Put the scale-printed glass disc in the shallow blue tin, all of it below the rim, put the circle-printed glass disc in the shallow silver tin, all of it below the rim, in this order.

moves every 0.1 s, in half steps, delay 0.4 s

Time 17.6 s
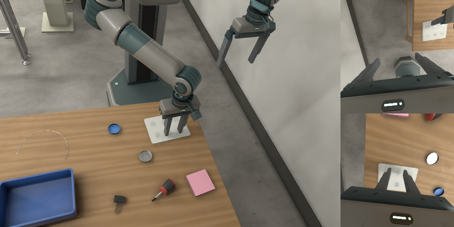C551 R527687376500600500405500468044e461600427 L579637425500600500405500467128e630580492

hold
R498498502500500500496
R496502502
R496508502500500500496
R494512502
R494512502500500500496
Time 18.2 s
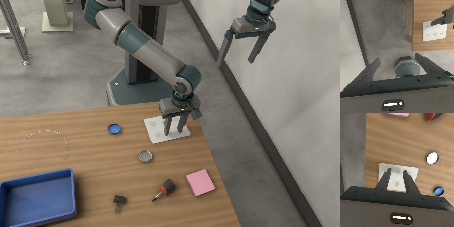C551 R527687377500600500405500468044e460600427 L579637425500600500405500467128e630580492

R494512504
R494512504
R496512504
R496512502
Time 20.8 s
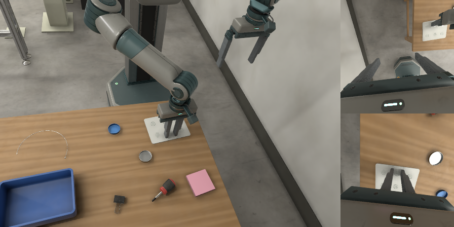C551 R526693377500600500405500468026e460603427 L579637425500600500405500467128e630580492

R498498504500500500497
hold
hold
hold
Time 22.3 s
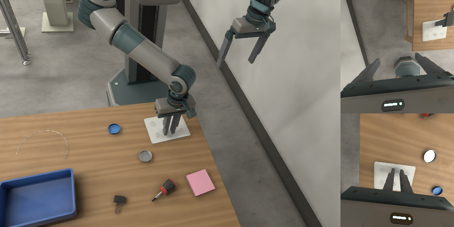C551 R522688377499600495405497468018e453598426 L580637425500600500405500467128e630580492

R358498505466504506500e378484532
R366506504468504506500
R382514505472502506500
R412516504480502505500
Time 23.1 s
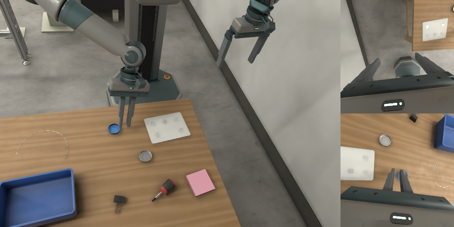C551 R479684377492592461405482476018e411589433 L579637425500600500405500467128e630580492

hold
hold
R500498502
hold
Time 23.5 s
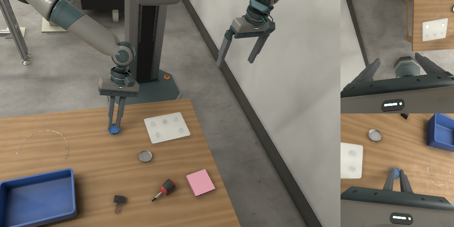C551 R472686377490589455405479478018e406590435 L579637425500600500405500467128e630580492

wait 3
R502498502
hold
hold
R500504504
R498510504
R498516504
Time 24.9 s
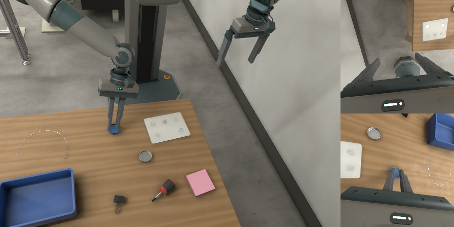C551 R471688377490589455405478478018e406591435 L579637425500600500405500467128e630580492

hold
hold
R500484502
R506470502502500500505
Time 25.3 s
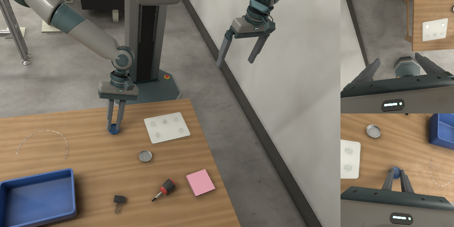C551 R471690377490589455405478478022e406593435 L579637425500600500405500467128e630580492

R536460504508498497500
R575458507516498497509
R611466509522496495500e594476468
R633474510526498494500e618488463
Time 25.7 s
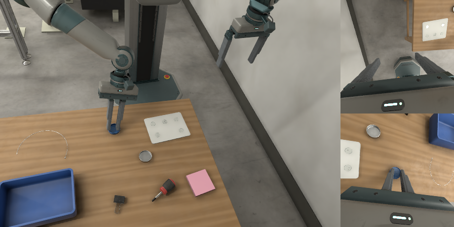C551 R471690377490589455405478478026e406593435 L579637425500600500405500467128e630580492

R643484511528498494500e628500464
R647492511530496494500e634514467
R647498513530496494500e639520473
R647502513530496494500
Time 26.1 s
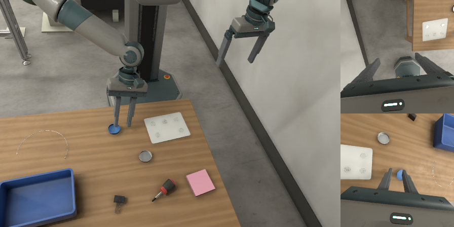C551 R482684378492592462405482475036e412589433 L579637425500600500405500467128e630580492

R647506513528496492500
R645512513528496492500
R635520512526498492500
R619526511524498494500
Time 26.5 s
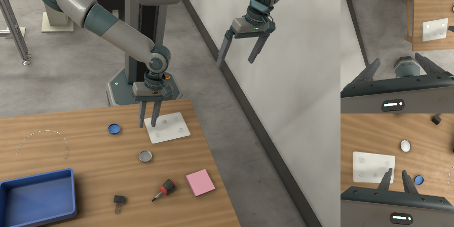C551 R505683379495597478405489471036e432589428 L579637425500600500405500467128e630580492

R587526509518498497500
R559522506510498497500
R530514504
R514508503502500498500
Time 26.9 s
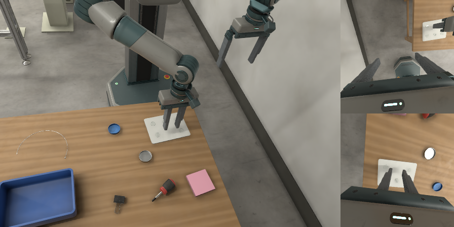C551 R528685381498600493405496469036e454595426 L579637425500600500405500467128e630580492

R504504502500500498500
hold
hold
R498498502
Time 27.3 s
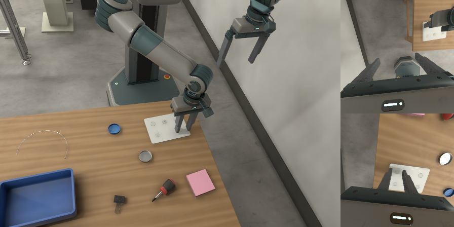C551 R538689381499600500405499468036e468601428 L580637425500600500405500467128e630580492

hold
hold
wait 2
R496498502
hold
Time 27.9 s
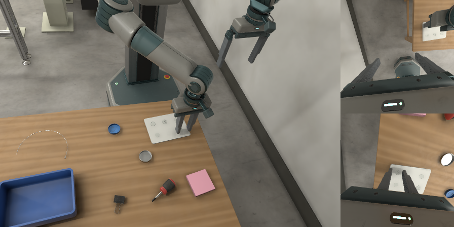C551 R538690381500600500405500468036e469602428 L580637425500600500405500467128e630580493

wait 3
R498500502500500500497
R498502502
R496506502
R496508500
R496510500
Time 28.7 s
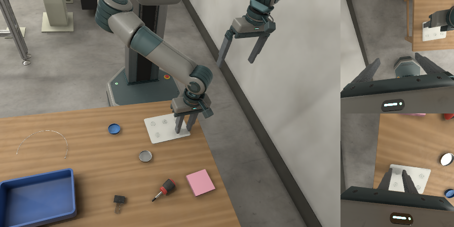C551 R538690381500600500405500468036e468602428 L579637425500600500405500467128e630580492

R498510500
R498510502
hold
R498506502500500500497
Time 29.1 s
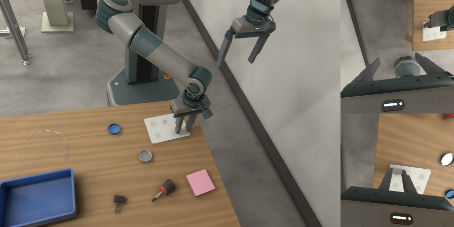C551 R537691381500600500405500468033e468603428 L579637425500600500405500467128e630580492

R498504502
R498504502
R498498502
hold
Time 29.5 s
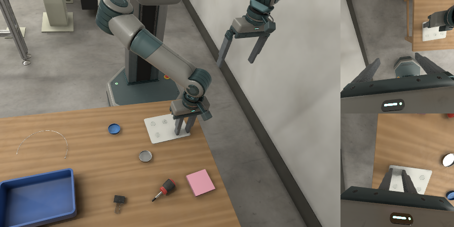C551 R537693381500600500405500468033e469604428 L580637425500600500405500467128e630580492

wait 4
R498498502500500500497
hold
R500498504500500500497
hold
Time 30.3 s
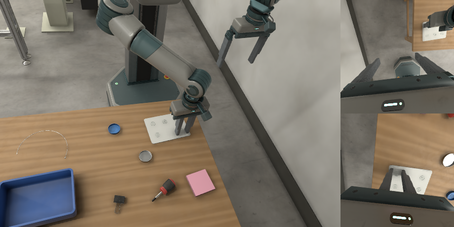C551 R537693381500600500405500468030e469604428 L580637425500600500405500467128e630580492

R500498502500500500497
R498498502
R498498502500500500497
hold
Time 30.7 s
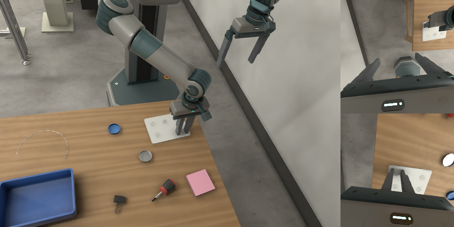C551 R537693381500600500405500468024e469604428 L579637425500600500405500467128e630580492

R498498502500500500497
R498498502
hold
hold
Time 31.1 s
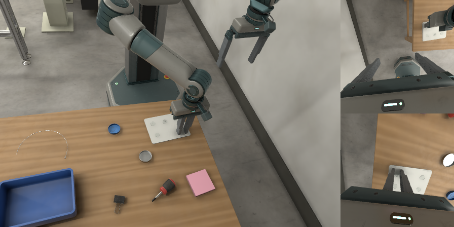C551 R537693381500600500405500468018e469604428 L579637425500600500405500467128e630580492

R496484502498500500500
R492468497494500500500
R468452476484502503500
R441446452474502504500
R411450427466504506500
R394460412460504507500
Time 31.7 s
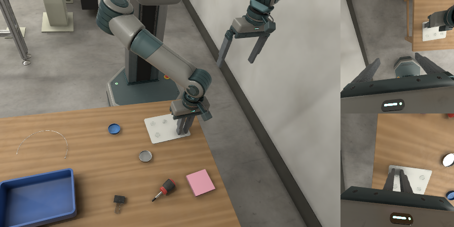C551 R537692381500600500405500468018e469604428 L580637425500600500405500467128e630580492

R384476403458504509500
R384488401458504509500
R390500407460504509500
R403508418464504506500
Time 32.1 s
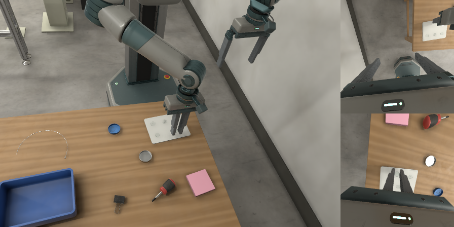C551 R528685373497599486405493470018e461597427 L580637425500600500405500467128e630580493

R428516440472504506500
R451518461480502503500
R475514480
R487508491
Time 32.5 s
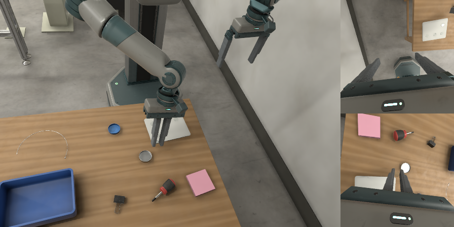C551 R510683357493593465405483474018e449594426 L579637425500600500405500467128e630580492

hold
hold
hold
hold
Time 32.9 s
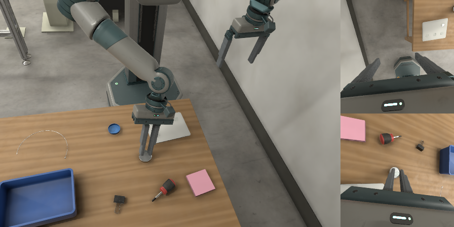C551 R503686350491589456405479478018e443595426 L579637425500600500405500467128e630580492

hold
hold
hold
R502498504
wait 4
R498504502
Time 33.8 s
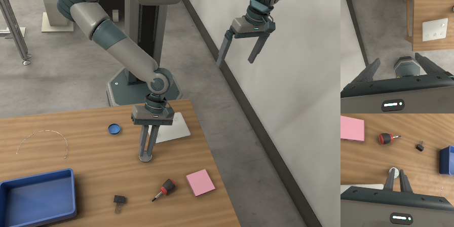C551 R502686350491589455405479478018e443596426 L579637425500600500405500467128e630580492

R498510502
R498516502
R500518502
R500516502
R500510502500500500504
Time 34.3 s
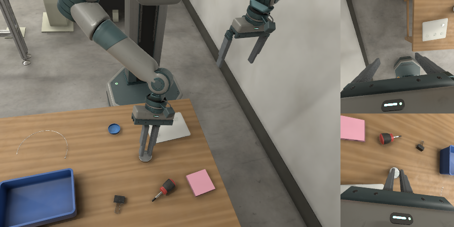C551 R503687350491589455405479478018e443596426 L579637425500600500405500467128e630580492

R500504502
hold
hold
hold
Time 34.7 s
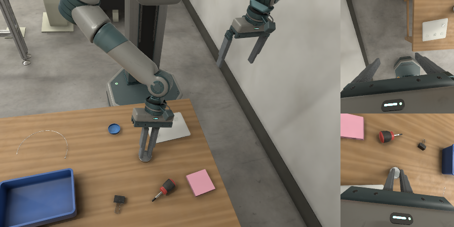C551 R502690350491589455405479478018e444598426 L579637425500600500405500467128e630580492

hold
R498490504
R498480504
R498460504508500499500
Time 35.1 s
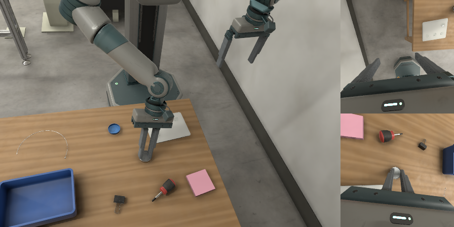C551 R503690350491589455405479478022e444598426 L579637425500600500405500467128e630580492

R497442508518498497527
R493430520530498494500
R490426535540496491540
R487426547546494491531
R485430553548494491500
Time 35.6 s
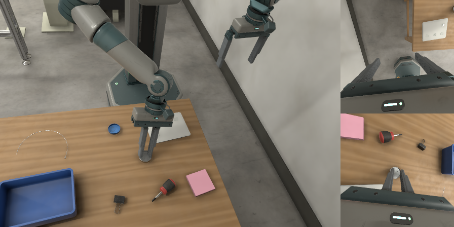C551 R502688350491589456405479477022e443597426 L579637425500600500405500467128e630580492

R487434551544494491500
R489438545540496491500
R492450533530496494500
R495464522522498497500
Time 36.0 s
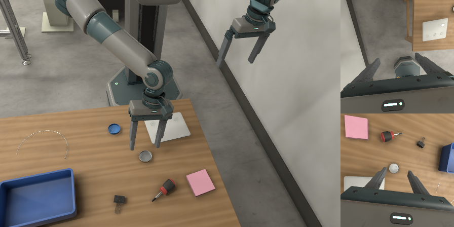C551 R501677354494596473405487473080e441592426 L579637425500600500405500467128e630580492

R499480512
R500490506506500500500
hold
hold
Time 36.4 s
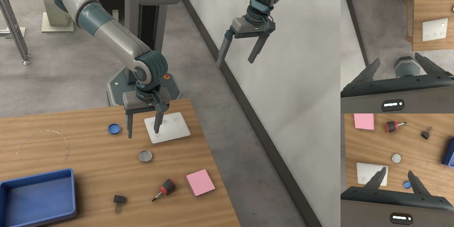C551 R499668361499600495405498468080e441590427 L579637425500600500405500467128e630580492

hold
hold
hold
hold
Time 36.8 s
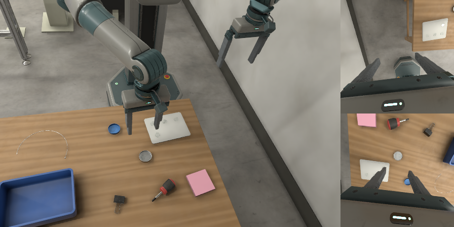C551 R499665362500600500405500468080e443589427 L579637425500600500405500467128e630580492

hold
hold
hold
hold
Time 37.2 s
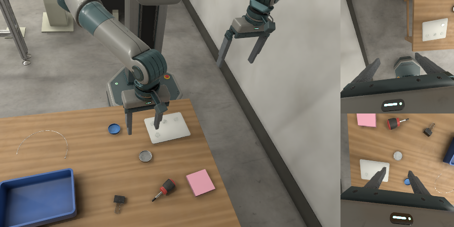C551 R499666362500600500405500468080e443589427 L579637425500600500405500467128e630580492

hold
hold
hold
hold
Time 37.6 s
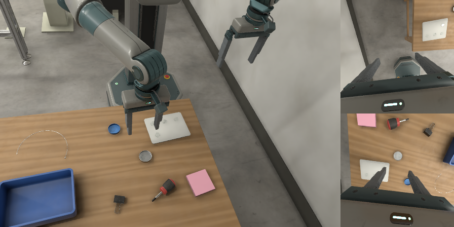C551 R499666362500600500405500468080e443589427 L579637425500600500405500467128e630580492

done
